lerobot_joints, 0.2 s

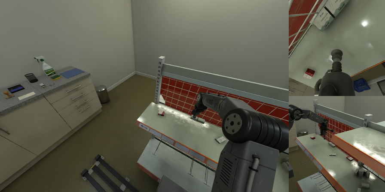R joints -4 39 12 83 -9 55 50, 611 121 87, 6 2 -100, -53 -84 -5, 40. Torso joints 512. Base. Camera 13 197 679, 66 40 -63, 52 -85 0
{"j1.pos": -3.9, "j2.pos": 39.2, "j3.pos": 12.1, "j4.pos": 83.2, "j5.pos": -8.7, "j6.pos": 54.7, "j7.pos": 50.2, "grip.pos": 100, "t1.pos": 512.5, "forward.pos": 0.0, "left.pos": 0.0, "turn_left.pos": 0.0}

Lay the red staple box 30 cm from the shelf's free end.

{"j1.pos": 1.8, "j2.pos": 38.4, "j3.pos": 12.3, "j4.pos": 84.5, "j5.pos": -8.5, "j6.pos": 53.2, "j7.pos": 50.8, "grip.pos": 100, "t1.pos": 512.0, "forward.pos": 0.0, "left.pos": -0.2, "turn_left.pos": 0.0}
